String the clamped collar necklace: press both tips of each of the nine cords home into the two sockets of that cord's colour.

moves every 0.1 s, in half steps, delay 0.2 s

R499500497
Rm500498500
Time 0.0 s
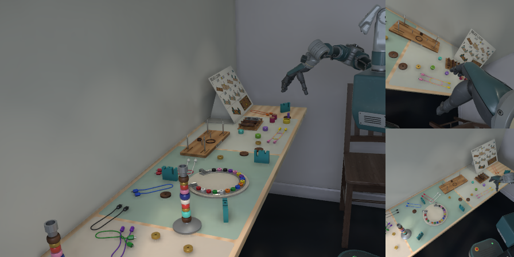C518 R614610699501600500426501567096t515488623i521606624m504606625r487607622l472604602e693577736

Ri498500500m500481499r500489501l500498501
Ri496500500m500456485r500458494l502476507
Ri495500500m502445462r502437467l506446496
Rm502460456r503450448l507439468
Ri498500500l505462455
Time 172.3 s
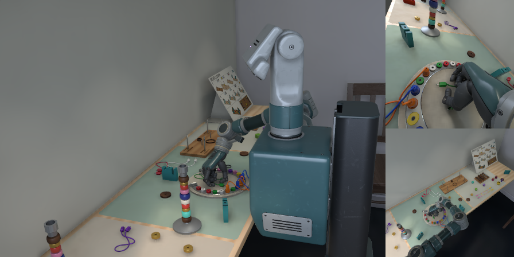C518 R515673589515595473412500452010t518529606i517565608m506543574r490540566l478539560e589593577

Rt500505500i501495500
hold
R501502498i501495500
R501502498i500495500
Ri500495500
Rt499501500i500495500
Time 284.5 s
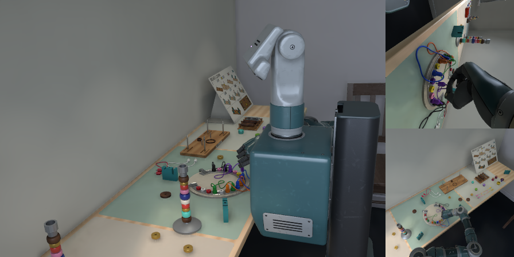C518 R537658602434567533455500411000t518539607i519550608m507545563r490544555l478542551e627610547

R497506498
R497506498
R498504499
R498504499
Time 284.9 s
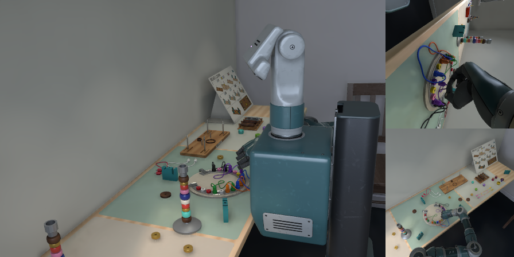C518 R536660602434567533455500411000t518539607i519550608m507545563r490544555l478542551e626610547

R499506497
R498510499
R497514501
R497514501
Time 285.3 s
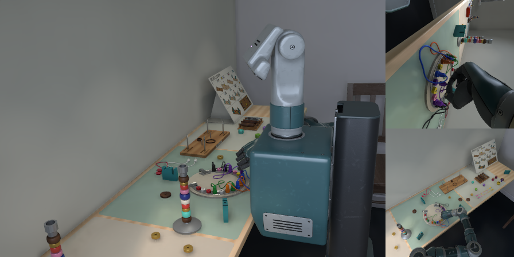C518 R536661602433567533455500410000t518539607i519550608m507545563r490544555l478542551e626611547

R498514499t502516490i504485488
Rt502518488i504483486
Rt503521486i505481484
R500510500t503523484i505479482
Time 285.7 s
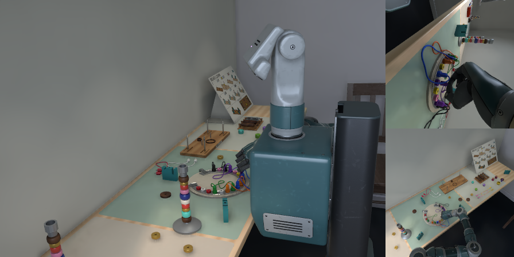C518 R536662602433567533455500410000t518539606i519550608m507545563r490544555l478542551e626611548

Rt504525481i506477479
R500510500i506476478
R500510504
R500510509
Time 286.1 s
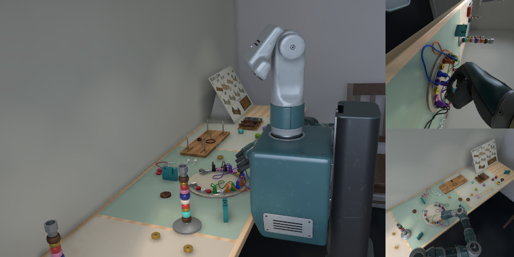C518 R536662602433567533455500411000t518540606i519550608m507545563r490544555l478542551e626611548

R499510506
hold
hold
R500516496t504525480
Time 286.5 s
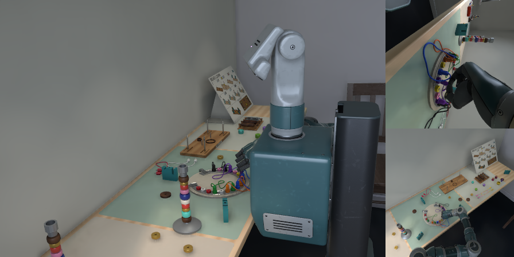C518 R536663603433567533455500411000t518540606i519550608m507545563r490544555l478542551e625611549

R502524497
R502526497
R502528497
Rt504525481
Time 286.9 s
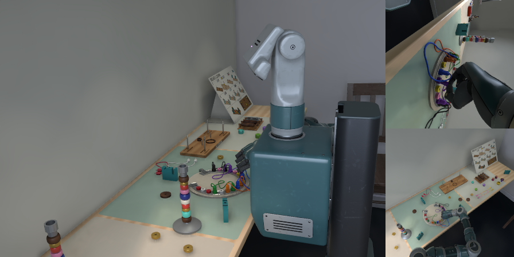C518 R536663603433566534455500411000t518540606i519550608m507545563r490544555l478542551e625612549

R503520499
R503510499
R502500497
R502490492i506476478
